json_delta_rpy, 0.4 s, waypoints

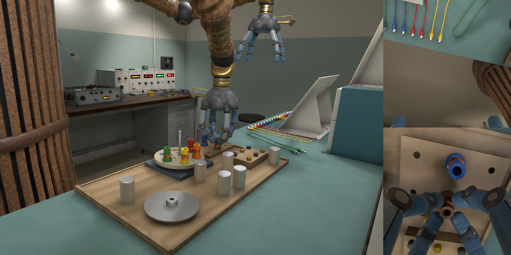R 594 20 61, 0 0 -100, 94 34 0, 21, tips 0 -20 179, 22 0 179, 0 21 179, -21 0 179. L 777 327 338, 0 0 -100, 37 -93 0, 195, tips 0 110 179, 110 0 179, 0 -110 179, -110 0 179. Camera 548 -838 330, -5 96 -26, 100 6 3

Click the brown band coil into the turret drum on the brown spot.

{"right": {"position": {"x": -0.2, "y": -0.1, "z": 2.8}, "grip": 0.07, "thumb": {"thumb_x": 0.0, "thumb_y": 1.8, "thumb_z": 0.0}, "index": {"index_x": -6.4, "index_y": 0.0, "index_z": 0.1}, "middle": {"middle_x": 0.0, "middle_y": -3.9, "middle_z": -0.5}, "ring": {"ring_x": 4.3, "ring_y": 0.0, "ring_z": -0.8}}, "left": {"position": {"x": 0.2, "y": 0.3, "z": -0.3}}}
